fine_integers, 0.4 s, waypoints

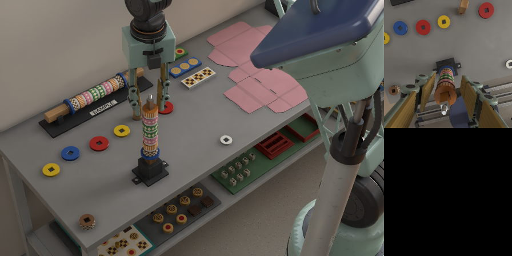R 641 102 265, 0 1 -100, -37 -93 0, 54. Base. Camera -367 886 1463, 51 -48 -71, -65 -76 4
64120,10247,26532,-30799,5977,79,5396,0,0,0

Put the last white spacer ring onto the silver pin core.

66704,4057,20532,-30819,5985,74,4996,-10,-59,-1
